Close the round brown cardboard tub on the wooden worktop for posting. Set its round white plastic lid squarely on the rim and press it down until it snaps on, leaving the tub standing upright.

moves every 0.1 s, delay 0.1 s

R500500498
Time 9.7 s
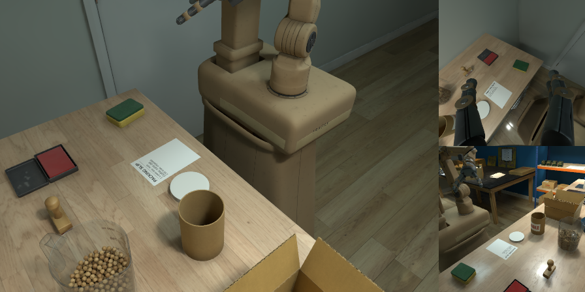C542 R484567440420559511519509598106t500437622i510562623m490562623e559538477

R500502496500498500500
R499506494501496499500
R497511490501492498500
R496515486501488498500
R496519483502485498500
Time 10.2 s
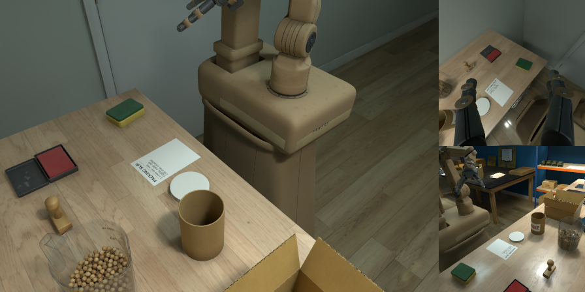C542 R483572436420560502508507599106t500437622i510562623m490562623e560538476

R496522481502484498500
R496524480501483498500
R496524479501482498500
R497525479501482498500
R497526479501482498500
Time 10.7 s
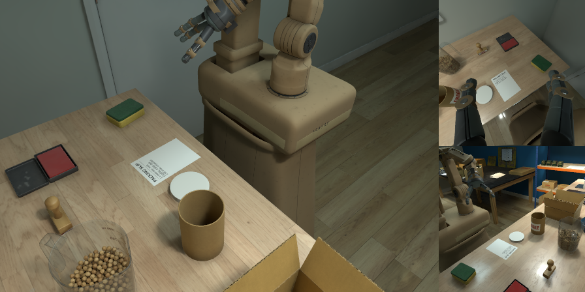C542 R480585425425563480477504597106t500436622i510563623m490563623e560538473

R498527478501482499500
R498528478501482499500
R499529478501482500500
R500530478501482500500
R502533477501481500500
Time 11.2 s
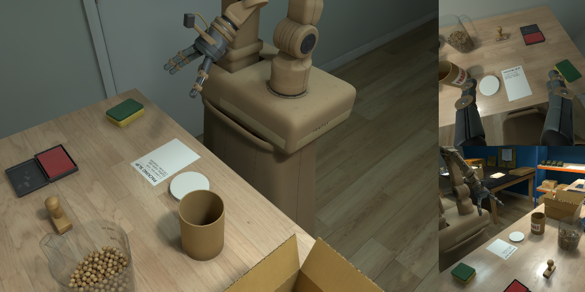C542 R479600414437565458447503585106t500437622i510563623m490563623e553536465

R502534477500482501500
R503536477500483503500
R505537478500483504500
R507538478499482504500
R508539478499482504500
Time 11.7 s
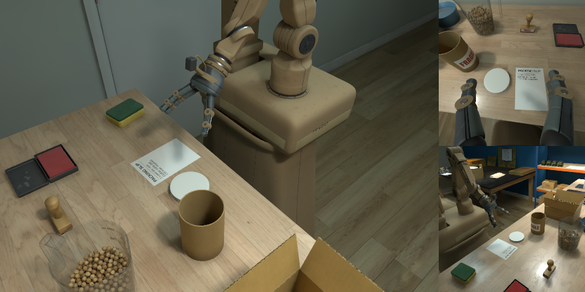C542 R481619402450562440422499563106t500437622i510563623m490563623e534538452

R509538480499483505500
R510536482499485505500
R509530485499488504500
R507522488500491504500
R505513493500494502500
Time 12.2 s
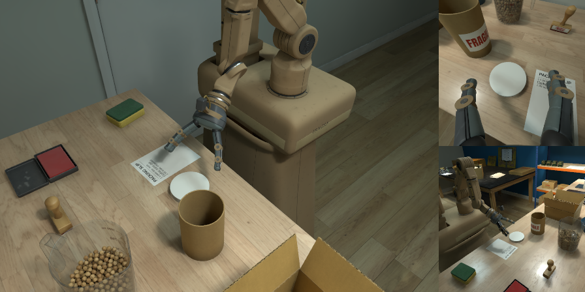C542 R486635393461558428410492542106t500437622i510563623m490563623e517551440

hold
R501501499500500500500
hold
hold
hold
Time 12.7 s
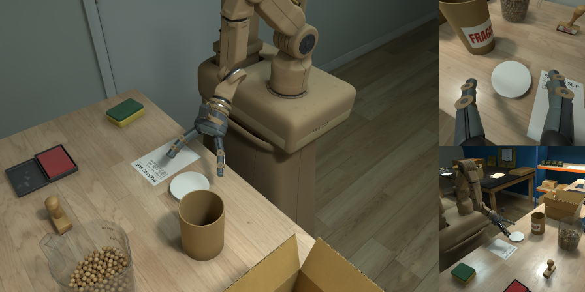C542 R486637393462557427409492541106t500437622i510563623m490563623e516552439

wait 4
R499504496
R498508493t500503500i500497500m500497500
R496513490t500502501i500499501m500499501
R495517488t500507503i500494502m500494502
R495518488t500503500i500497500m500497500
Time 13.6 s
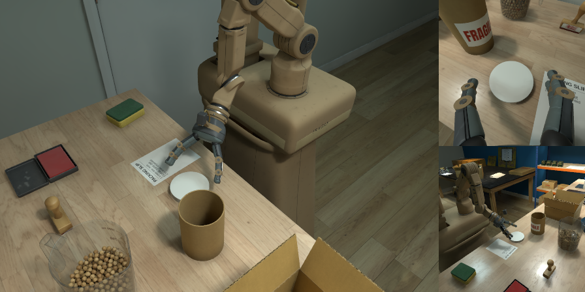C542 R484642389463557427409492541106t500439623i510561624m490561624e513557435

R496517490t500505501i500495501m500495501
R498514493t500510502i500493502m500493502
R499509496t500498499i500501499m500501499
R500505498t500499500i500500499m500500499
Rt500504500i500497500m500497500
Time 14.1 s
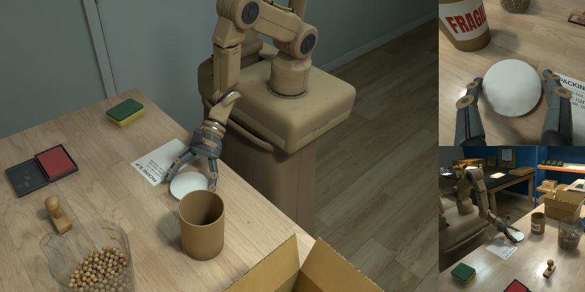C542 R483649386463557427409492541095t500445624i510554625m490554625e510563432

Rt500498499i500503499m500503499
Rt500504500i500498500m500498500
Rt500509501i500494501m500494501
Rt500516501i500488502m500488502
Rt500516501i500488502m500488502
Rt500513500i500491501m500488501
Ri500494500m500486501
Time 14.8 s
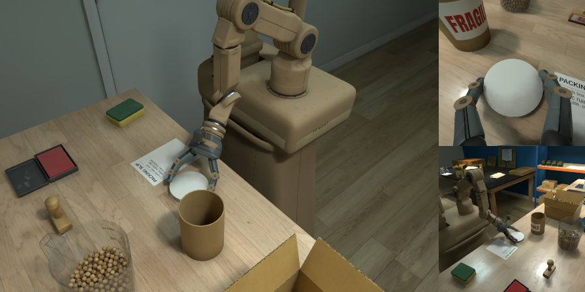C542 R483649386463557427409493541082t500452625i510545626m490553625e510563432

Ri500496499m500484501
Rt500512500i500496499m500482501
Rt500513499i500496499m500481501
Rt500514499i500496499m500480501
Rt500515499i500496499m500478501
R500499499t500516499i500496499m500477500
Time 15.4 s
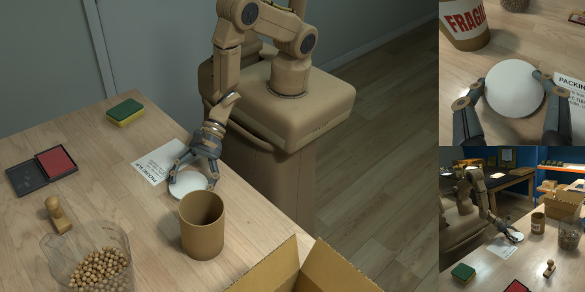C542 R483649386463557427409492541077t500454623i510536625m490553623e510563432

R500492499
R501483499500499500500
R501473498499498500500
R501464496499497501500t500516500i500498500m500476501
R502456492498494501500
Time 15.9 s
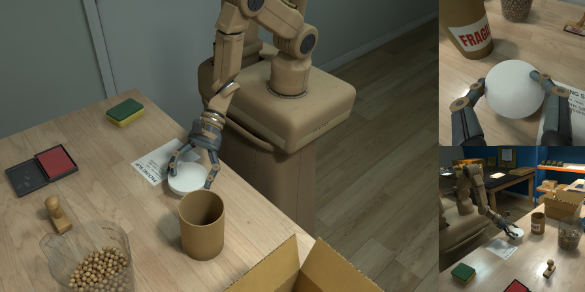C542 R483635385465556425408492537075t500454623i510533624m490553622e515554436

R504452487497492501500
R506454479497490501500
R509460469497488501500
R512472459496487502500
R513484453495487502500
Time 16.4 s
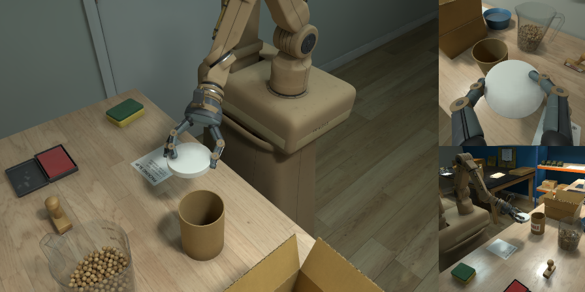C542 R487615372478552417403492521074t500454623i510532624m490553622e525545441

R513496455496489501500
R512503461497491501500
R510506470498494500500
R507505479498496500500
R504503489
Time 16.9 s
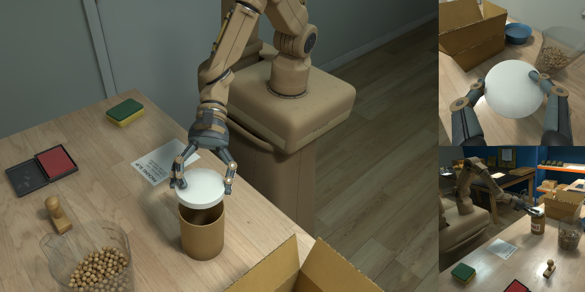C542 R492615353489548413401491507074t500454623i510532624m490553622e524551432

hold
hold
hold
R500502499499500500500
R500505498498500500500
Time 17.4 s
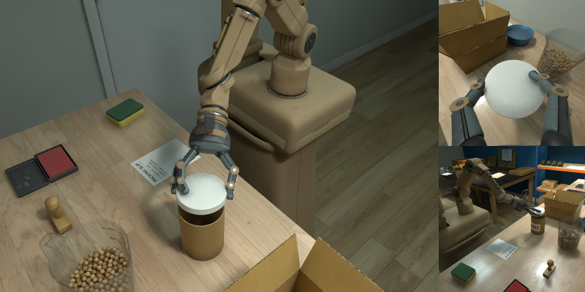C542 R493616352490546412401491507074t500454623i510532624m490553622e523552431

R501506497498500499500
R501506497497500500500
R500505498497500500500
R500506498
R500505497
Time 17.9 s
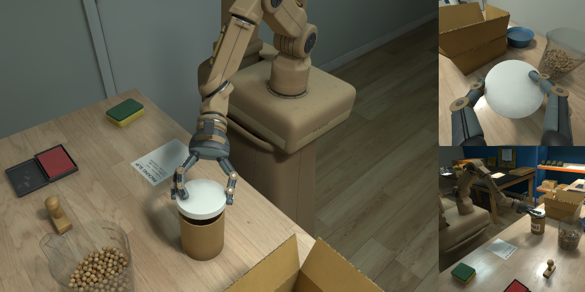C542 R492618352490543410401492507074t500454623i510532624m490553622e521554429

R500505497
R501504497
R501503496
R500502496501500500500
R500503497503500500500
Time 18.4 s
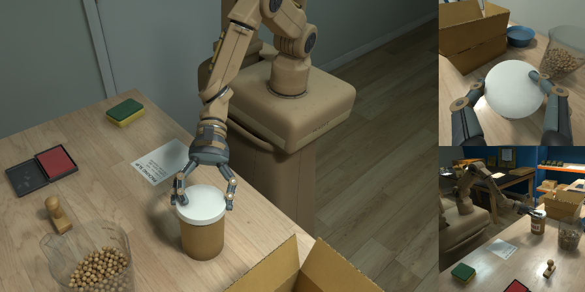C542 R492620350490543410401492507074t500454623i510532624m490553622e521556428

R501503498504500500500
R501504499505500499500
R501504499506500499500m500475501
R501504499505500500500
R500504499503500500500
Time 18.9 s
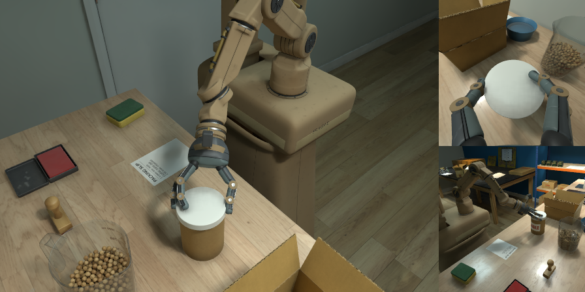C542 R492622350491551415400492506074t500454623i510532624m490553622e522556428

R500505500
R501506500
R501507499
R501508499
R500508499
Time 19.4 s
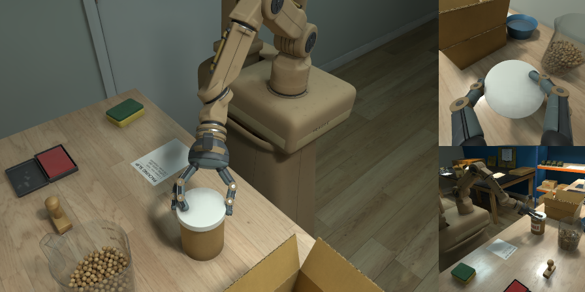C542 R492623350491551415401491506075t500454623i510533624m490553622e521557427

R500509499t500518499m500479501
hold
hold
R500506499t500509500i500499500m500488502
R499504499t500500501i500499500m500498500
R499502499t500498500i500501500m500500501
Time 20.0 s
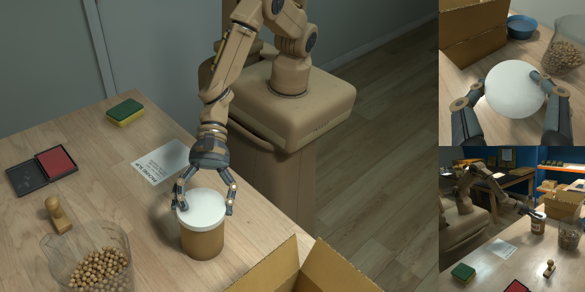C542 R493623350491551415401491506076t500454622i510533624m490555622e521557427

R500500499t500498500i500502500m500501500
Rt500498500i500503500m500502500
R501499500t500498500i500504500m500502500
R501495501t500493500i500514500m500506501
R501490502t500492500i500524499m500507501
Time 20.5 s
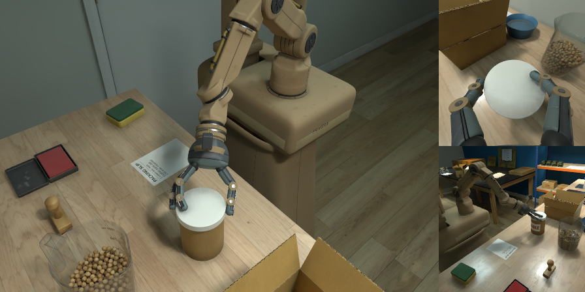C542 R492622350491552415400492506084t500450622i510537624m490559622e522556428

R501483505t500487500i500525500m500504501
R502478510i500515500m500501501
R503475517i500509499
R503474521
R503477521
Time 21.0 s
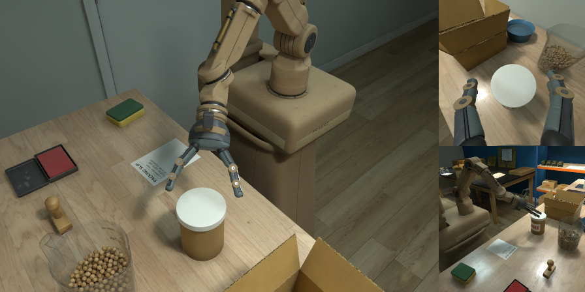C542 R493612356491552415400492506106t500437622i510561623m490563623e526547436

R503481519i500501500
R502486514
R502491509
R501496504
hold
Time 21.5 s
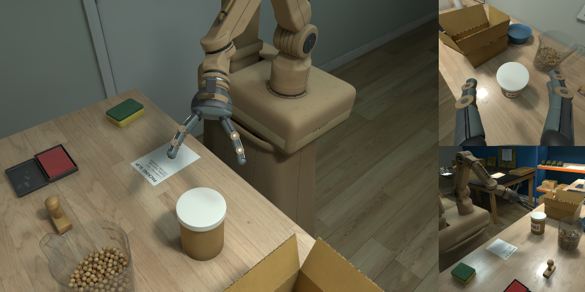C542 R494603365491552415400492506106t500437622i510563623m490563623e530542443

hold
hold
R501500499
hold
hold
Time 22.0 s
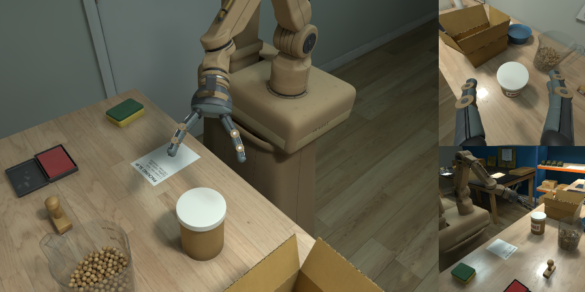C542 R494603365491552415400492506106t500437622i510563623m490563623e530542443

hold
hold
hold
hold
hold
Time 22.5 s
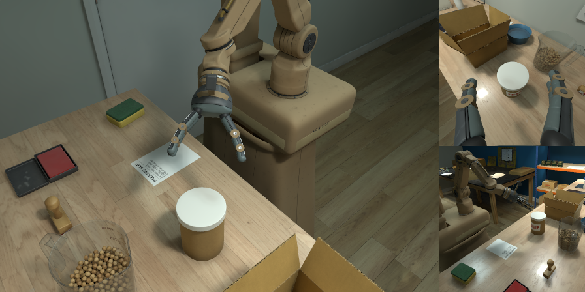C542 R494603365491552415400492506106t500437622i510563623m490563623e530542443

done
